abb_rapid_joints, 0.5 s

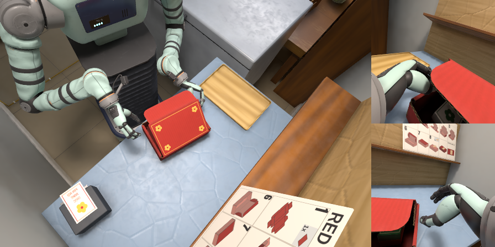R joints 21 30 -38 138 16 -97 119, 441 -91 157, 46 48 -75, 86 -44 26, 47, tips 13 9 104, 17 69 105, 4 69 105. L joints 1 14 -32 124 -27 -78 153, 455 158 97, 84 -36 -41, -39 -92 0, 0, tips 14 -33 104, 20 -45 105, 4 -45 104. Torso joints 229. Base. Camera 722 -144 903, -26 26 -93, 52 85 9
T_ROB_R: MoveAbsJ [20.9,30.0,-38.0,137.9,16.0,-96.5,119.4], vmax, fine, tool0;
T_ROB_R: g_MoveTo 47.1;
T_ROB_R: Set_thumb [12.7,9.2,104.2];
T_ROB_R: Set_index [17.5,69.1,105.2];
T_ROB_R: Set_middle [3.5,68.7,105.3];
T_ROB_L: MoveAbsJ [1.0,14.4,-32.4,124.1,-26.9,-77.6,153.4], vmax, fine, tool0;
T_ROB_L: g_MoveTo 0.0;
T_ROB_L: Set_thumb [13.8,-33.2,104.0];
T_ROB_L: Set_index [20.5,-45.4,105.0];
T_ROB_L: Set_middle [4.3,-44.6,104.3];
Set_torso [229.3];
Set_base [0.0,0.0,0.0];

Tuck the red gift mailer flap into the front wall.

T_ROB_R: MoveAbsJ [33.9,22.2,-38.0,136.5,35.1,-119.3,107.6], vmax, fine, tool0;
T_ROB_R: Set_thumb [12.8,8.7,104.1];
T_ROB_R: Set_index [17.7,69.7,104.9];
T_ROB_L: MoveAbsJ [1.0,14.7,-32.4,124.4,-26.3,-77.4,153.0], vmax, fine, tool0;
T_ROB_L: Set_thumb [13.8,-50.3,96.9];
T_ROB_L: Set_index [16.6,-31.7,99.0];
T_ROB_L: Set_middle [3.3,-40.0,102.4];
Set_torso [228.3];
Set_base [0.1,0.0,0.0];
